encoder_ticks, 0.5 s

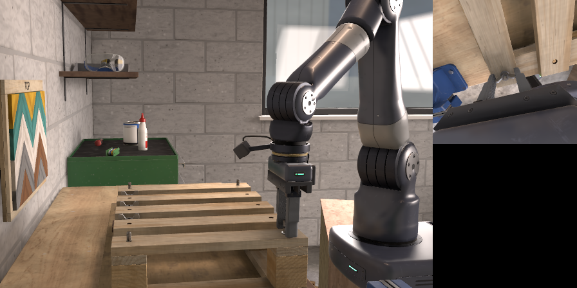R joints -35 20 102 -1 58 35, 365 207 146, 1 -1 -100, 1 -100 1, 42. Torso joints 545. Base. Camera 634 1034 403, -16 -98 -13, -99 17 1
1655,2276,3205,2037,2709,2442,42,545,0,0,2048

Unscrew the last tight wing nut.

1655,2275,3205,2037,2708,2279,28,545,0,0,2048
